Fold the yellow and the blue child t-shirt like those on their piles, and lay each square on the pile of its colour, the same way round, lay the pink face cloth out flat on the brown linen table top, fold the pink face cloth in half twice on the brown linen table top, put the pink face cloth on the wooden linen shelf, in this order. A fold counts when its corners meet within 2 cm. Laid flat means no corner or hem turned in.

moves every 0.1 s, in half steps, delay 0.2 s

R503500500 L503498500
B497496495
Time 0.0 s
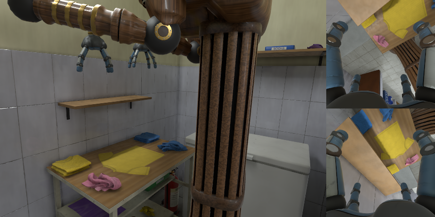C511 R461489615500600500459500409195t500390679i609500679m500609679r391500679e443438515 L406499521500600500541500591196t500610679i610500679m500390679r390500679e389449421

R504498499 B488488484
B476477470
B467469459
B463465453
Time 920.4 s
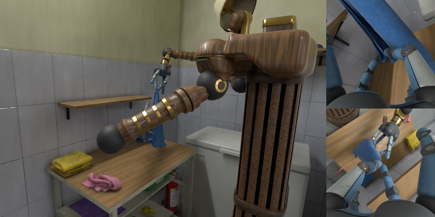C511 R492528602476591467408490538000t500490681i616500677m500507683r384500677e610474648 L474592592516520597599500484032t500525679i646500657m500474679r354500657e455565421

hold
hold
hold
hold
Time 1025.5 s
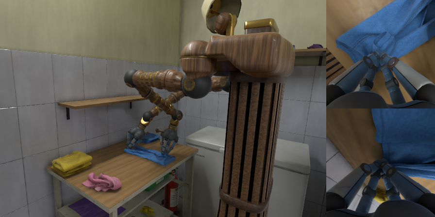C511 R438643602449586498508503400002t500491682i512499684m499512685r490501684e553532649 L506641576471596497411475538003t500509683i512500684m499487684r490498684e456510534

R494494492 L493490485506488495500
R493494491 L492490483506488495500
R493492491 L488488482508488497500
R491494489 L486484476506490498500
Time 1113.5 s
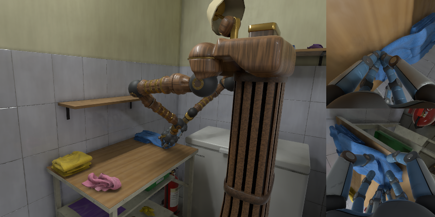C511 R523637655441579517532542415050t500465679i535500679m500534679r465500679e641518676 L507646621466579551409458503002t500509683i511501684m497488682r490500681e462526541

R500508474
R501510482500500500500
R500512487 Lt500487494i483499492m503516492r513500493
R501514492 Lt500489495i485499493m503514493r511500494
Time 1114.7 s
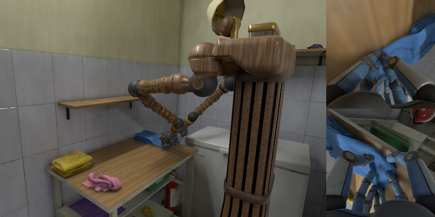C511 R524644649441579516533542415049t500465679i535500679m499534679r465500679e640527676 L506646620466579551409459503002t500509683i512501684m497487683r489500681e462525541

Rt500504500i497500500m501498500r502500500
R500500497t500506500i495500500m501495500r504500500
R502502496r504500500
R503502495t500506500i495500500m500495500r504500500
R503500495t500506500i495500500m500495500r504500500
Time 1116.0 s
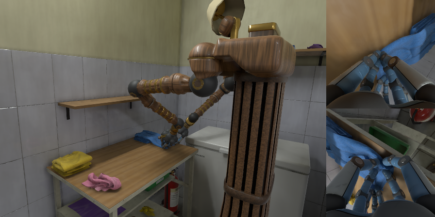C511 R525646649441579516533542415015t500485679i520500679m499519678r478500679e642529675 L506646620466579551409459503002t500509683i512501684m497488683r489500681e462525541

R505502496t500505500i494500500m501496501r505500500
R505502496t500505500i494501500m501496501r506500500
R503502495t500506499i494501499m501495500r506500499
R503502495i498501499m502494500r506500500
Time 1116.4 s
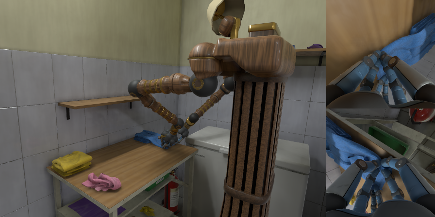C511 R526646648441579516533542415007t500488680i515499680m498515679r483500680e642529675 L506646620466579551409459503002t500509683i512501684m497488683r489500681e462525541

Rt500503498m502493499r507500499
Rm502492499r507501499
R503500498m502496499r509501499
R503498498m501498498r511501500 Lr511500494
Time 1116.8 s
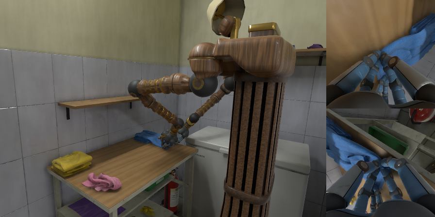C511 R526646648441579516533542415004t500488681i515499680m499512681r486499681e643530675 L506646620466579551409459503002t500509683i512501684m497488683r489500681e462525541

R502498499r511501499
Rt500506497i494501497m502492496r509501495 Li484499493
Rt500509495i489501494m501486494r513500490 Lt500488494i484499492m503515492
Rt500507496i491501495m501488495r510500491 Lr512500493
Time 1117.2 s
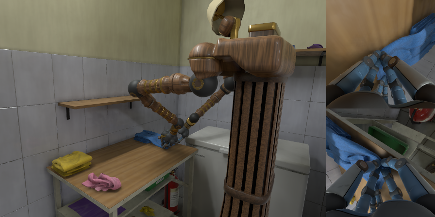C511 R526646648441579516533542415004t500488680i516499680m499512680r489500684e643529675 L506646620466579551409459503002t500509683i512501684m497488683r489500681e462525541

Rr509500493 Li483499492
Lt500489495i485499493m503514493r511500494
hold
Rm501489494r511500494
Rt500507497
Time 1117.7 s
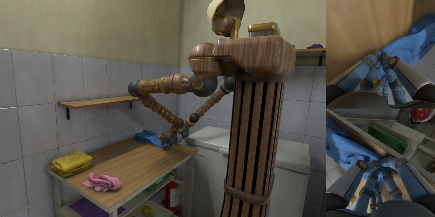C511 R526646648441579516533542415002t500489680i515499680m499511681r489500681e643529675 L506646620466579551409458503002t500509683i512501684m497488683r489500681e462525541

Ri490501495m501488494r512500494
R500496497t500508496
R499490498r512500493 L500492500t500488494i484499492m503515493r512500494
R497484500i489501495m501487493r513500493 L498484501
R497478500 L498478501t500489495i485499493m503514493r511501495
R497474500r513500493 L500476503
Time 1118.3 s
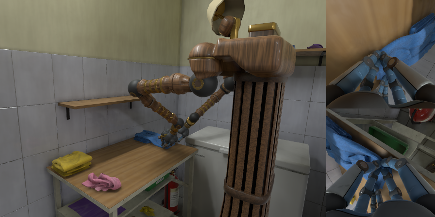C511 R526645648441579516533542415002t500490680i515499680m499511681r489500681e643528675 L506644621466579551409459503002t500508683i512501684m497488683r489499681e461524541

R496472501t500508496i489501494m501486493 L498474504
R494472502 L497474502498498501500
R492470503i488501493m501486492r514500492 L495472504m503514494
R492470503t500509495m501485492 L494470505e498472501
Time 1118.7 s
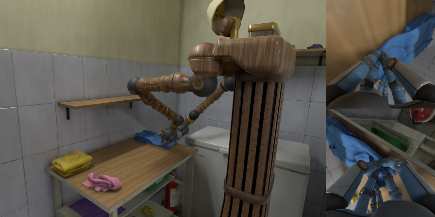C511 R525639649441579516533542415002t500490680i515499680m499511681r490500681e642522676 L506639622465579550409458503002t500509683i512501684m497488683r489500681e461520541

R492470503 L492470506
R491468505i487501493 L492470506
R491470507 L491472505r512500495
R489472506m501484491r515500491 L491474505
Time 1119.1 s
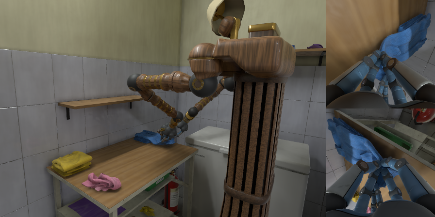C511 R523633651441579516533542415001t500490680i515499680m499511681r490500681e640515677 L504633624465579550409458503002t500509683i512501685m497488684r489500682e460515540

R491474505 L491474507
R491476505t500510495 L492476506
R492480506i486501493r516500491 L492482503
R492484503 L491486502
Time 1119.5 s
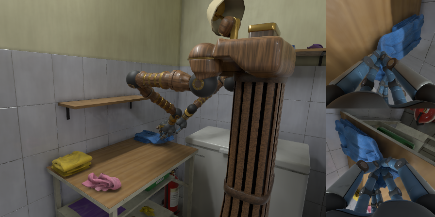C511 R521627652441579516533542415001t500490680i515499680m499511681r490500681e638509677 L502627626465579550409458503002t500509683i512501685m498488684r490500682e459511539

R496490501t500510494i486500492m501483490 L496490501
Ri485500492r517500491
L500498497
Rt500511494m501482490r517500490
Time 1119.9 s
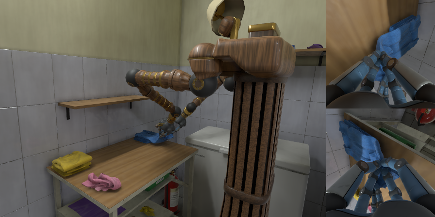C511 R520625653441579516533542415001t500490680i515499680m499511681r490500681e637507677 L501626626465579550409458503002t500509683i512501685m498488684r490500682e459509539

hold
R500496497 L500498497
R496490501 L496490501e501488502
R491482505i485501491 L491482505
R488478507500502500500 L488478507
R487476510 L485478507
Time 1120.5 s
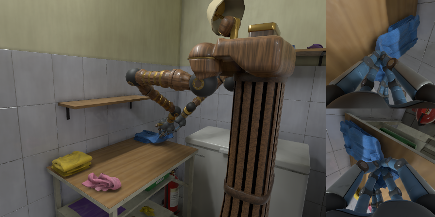C511 R519623654441579516533542415001t500490680i515499680m499511681r490500681e636505677 L500624627465579550409458503002t500509683i512501685m498488684r490500682e459507539

R484474512 L482474509
R482474512 L482472512502502499500
R480476513 L480474513
R478476515 L477476513
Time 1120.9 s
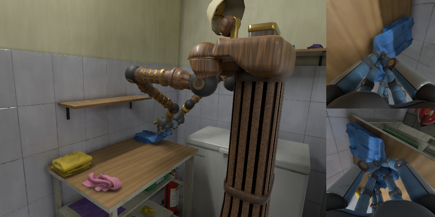C511 R515619657441579517532541415001t500490680i515499680m499511681r490500681e632498677 L496619630465579550409458503002t500509683i512501685m498488684r490500682e458503536

R477478516 L476478514501500502500e500480497
R474480518 L474480515
R472482520501500502500 L471482518
R471482521 L468482520
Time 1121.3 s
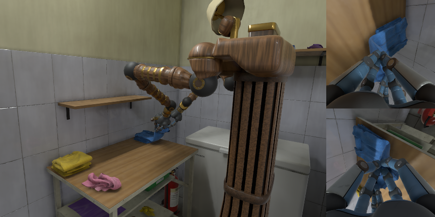C511 R510614661441579516532541415001t500490680i515499680m499511681r490500681e627492677 L490614634465579551409458503002t500509683i512501685m498488684r490500682e457498535

R466482522 L468482520
R465484523501502502500 L463484521503500500500
R464486526 L462488523e500498500
R464488526501500502500 L463490524501498502500m502515493e504498505
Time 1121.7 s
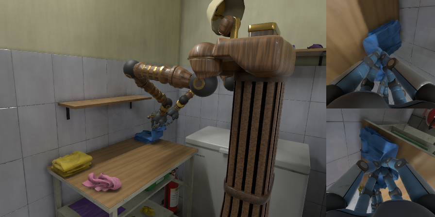C511 R503611667441579517531542415001t500490680i515499680m499511681r490500681e622489676 L483611639465579551409458503002t500509683i512501685m498488684r489500682e456497533

R464494526 L463492524i483499493e504502505
R465498523501500502500 L463498524501500502500i484499493e501504502
R464500526 L462500523e501512504
R464504526501502502500 L462502523503500500500m503515493e501512504
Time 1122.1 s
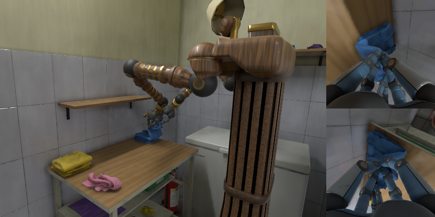C511 R494610673440578518531543415001t500490680i515499680m499511681r490500681e615487676 L474610645464578551410457502002t500509683i512501684m497487684r489500683e457496534

R464506526 L463506524504500502500
R463508524501500502500 L463508524t500488494m503516492r513500493
R465510523501500502500 L465510523
R468510520 L466510522t500487494i482499492m503517492r514500493
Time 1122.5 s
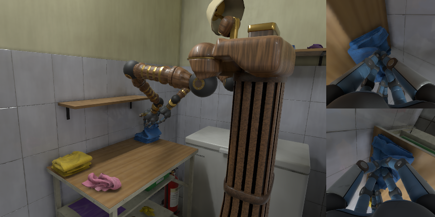C511 R486612679440578518530543415001t500490680i515499680m499511681r490500681e607488676 L465612651464577552410456502002t500509683i512501684m497487684r489500683e457498535

R469512519 L469514519t500488495i484499493m503516493r513500494
R471516521 L470516516m503515493r512500494
R472518520 L472520517r513500494e510522515
R474520518 L472520517e510524515
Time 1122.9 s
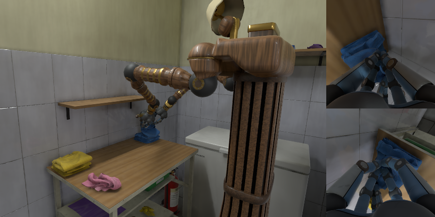C511 R478615685439577518530543415001t500490680i515499680m499511681r490500681e599491675 L458615656464577552410457502002t500509683i512501684m497487685r489500683e457503536

R477522513 L475520517m503516492e507532512
R480522513 L477522513t500487494i482499492m503517492r515500493e502544506
R480520513 L480520511t500488495i484499493m503515493r513500494e497552500
R482518512 L482520509e501546502
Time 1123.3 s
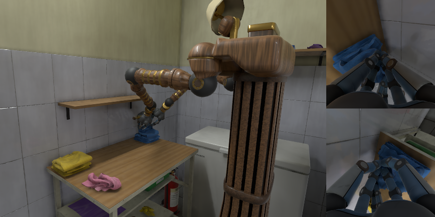C511 R473621689439577518530543415001t500490680i515499680m499511681r490500681e593495675 L452620661464577552410456502002t500509683i512501684m497487684r489500683e458509538

R483518508 L485518510500500500500e507536509
R488520507502500499500 L488520507e511528514
R489516506 L488516507500500500500
R490514503499500498500 L491514505
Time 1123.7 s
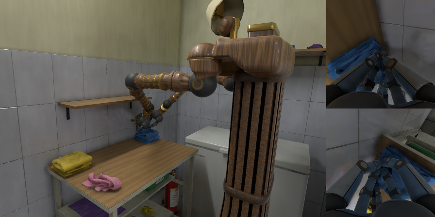C511 R469626692440578518530544415001t500490680i515499680m499511681r490500681e588499674 L448625663464578552410457502002t500509683i512501684m497487685r489499683e459515539

R494508502 L494508499
R498500497
L499498496
hold
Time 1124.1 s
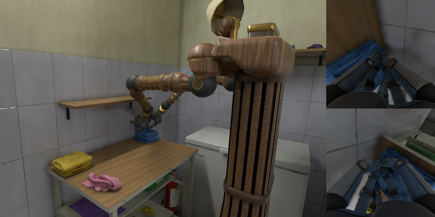C511 R467628693440578518531543415001t500490680i515499680m499511681r490500681e585499673 L447628664464578552410457502002t500509683i512501684m497487685r489499683e460517539

hold
hold
R503492495 L502492496
R507484492 L505484493
R507478492 L507478492
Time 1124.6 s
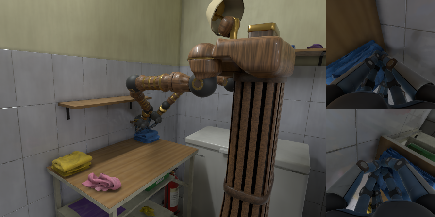C511 R467628693440578518531543415001t500490680i515499680m499511681r490500681e585499673 L447628664464578552410457502002t500509683i512501684m497487685r489499683e459517539

R508478491 L509476493499500498500
R510478490 L511478491
R510478490 L511478491
R511476489 L513476490
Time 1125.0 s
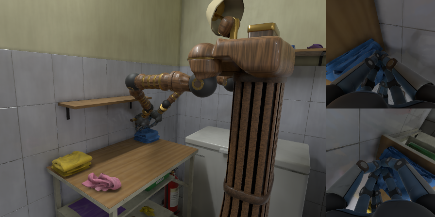C511 R469624692440578518530543415001t500490680i515499680m499511681r490500681e587495674 L448623663464578551410457502002t500509683i512501684m497487685r489499683e458514538

R514476489 L514476489
R516478488500498500500 L514476486
R514478486 L516478485e501482502
R518478484 L516480485
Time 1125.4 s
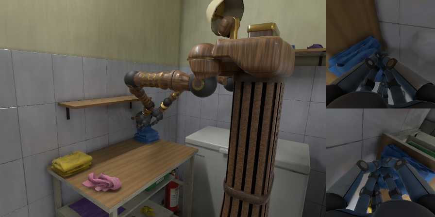C511 R472619690440578518531543415001t500490680i515499680m499511681r490500681e590491674 L451619661464578551410457502002t500509683i512501684m497487685r489499683e457510536

R520480484 L519480485499500498500
R524482479499500498500 L525480480
R525480477e518490501 L527478479
R528480478e532500505 L527480476
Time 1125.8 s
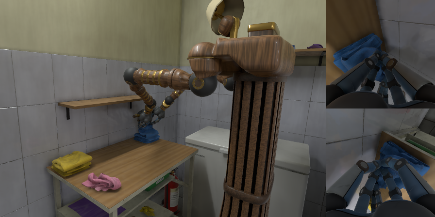C511 R476615687440578517531543415001t500490680i515499680m499511681r490500681e595487674 L455615659465579551409458502002t500509683i512501684m497487685r489499683e456505535

R530482476499498498500e525496503 L530482476
R527486479 L527486479499500498500
R522490480 L522492483
R516504485500498497500 L516504485497502500500
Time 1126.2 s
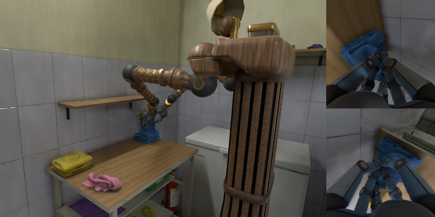C511 R482611682441579517532542415001t500490680i515499680m499511681r490500681e603486675 L461611654465579551409458502002t500509683i512501684m497487685r489499683e455502533

R511516489 L511514489496502498500
R505524493500500497500 L505524493
R500528500499500498500 L500528500499500498500
R491524505499498498500 L491526505499502498500e507518512
